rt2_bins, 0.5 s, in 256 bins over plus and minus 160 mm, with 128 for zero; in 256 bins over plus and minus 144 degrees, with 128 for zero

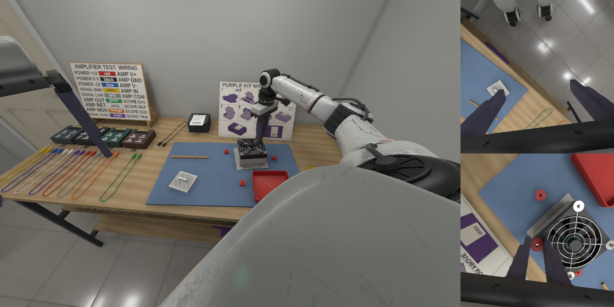R 436 -601 107, 0 0 -100, 6 100 0, 25. L 441 15 363, 0 0 -100, 0 100 0, 128. Base. Head -47 43. Camera 127 -60 550, 50 -53 -68, -73 -69 0

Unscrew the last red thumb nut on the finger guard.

0 128 128 128 128 128 181 255 128 128 128 128 128 128 0 128 128 128 128 128
